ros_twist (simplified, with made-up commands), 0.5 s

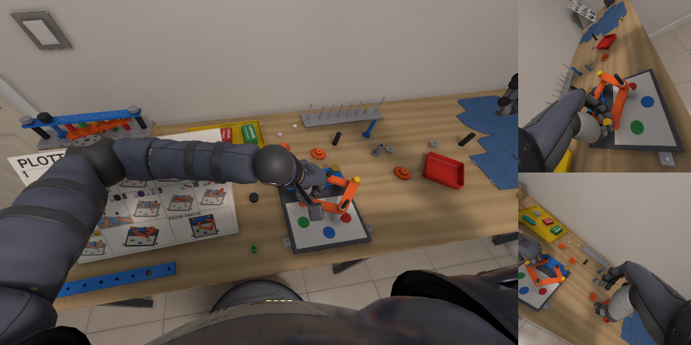R 300 -420 1188, 0 0 -100, 100 7 0, 30, tips 16 24 124, 24 69 126, 7 70 125, -10 40 66, -22 39 59. L 358 -166 902, -1 0 -100, -40 91 0, 10, tips 15 -34 125, 24 -58 126, 6 -59 125, -10 -43 56, -22 -42 51. Base. Camera 121 -10 1393, 55 -8 -83, -14 -99 0

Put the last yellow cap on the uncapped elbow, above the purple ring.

right_twist: {linear: {x: 0.000, y: 0.000, z: 0.000}, angular: {x: 0.00, y: 0.00, z: 0.00}}
right_gripper: {position: 0.030}
right_thumb: {thumb_x: 0.000, thumb_y: 0.000, thumb_z: 0.000}
right_index: {index_x: 0.000, index_y: 0.000, index_z: 0.000}
right_middle: {middle_x: 0.000, middle_y: 0.000, middle_z: 0.000}
right_ring: {ring_x: 0.000, ring_y: 0.000, ring_z: 0.000}
right_little: {little_x: 0.000, little_y: 0.000, little_z: 0.000}
left_twist: {linear: {x: 0.000, y: 0.000, z: 0.000}, angular: {x: 0.00, y: 0.00, z: 0.00}}
left_gripper: {position: 0.021}
left_thumb: {thumb_x: -0.001, thumb_y: 0.036, thumb_z: 0.007}
left_index: {index_x: 0.003, index_y: -0.025, index_z: 0.004}
left_middle: {middle_x: 0.000, middle_y: -0.025, middle_z: 0.005}
left_ring: {ring_x: 0.000, ring_y: 0.001, ring_z: 0.002}
left_little: {little_x: 0.000, little_y: 0.000, little_z: 0.000}
cmd_vel: {linear: {x: 0.000, y: 0.000}, angular: {z: 0.000}}
